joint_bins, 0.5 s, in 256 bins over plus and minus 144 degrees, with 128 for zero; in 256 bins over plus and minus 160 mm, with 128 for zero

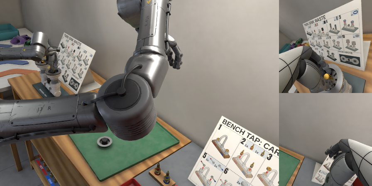R joints 89 54 -49 89 -110 94 -131, 668 -140 489, 0 0 -100, 100 0 0, 104, tips 9 -10 133, 25 112 135, 7 113 135, -11 113 131. L joints -10 68 3 128 31 -99 91, 439 589 194, 0 0 -100, -42 -91 0, 15, tips 16 -33 134, 26 -62 136, 7 -67 135, -11 -43 71. Torso joints 846. Base. Camera 239 -785 843, 42 75 -51, 88 -46 5

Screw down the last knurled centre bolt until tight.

128 128 128 128 128 128 128 255 128 128 128 128 128 128 128 128 128 128 128 128 112 132 142 125 146 162 84 0 129 118 125 127 132 126 128 133 126 128 128 125 128 128 128 128
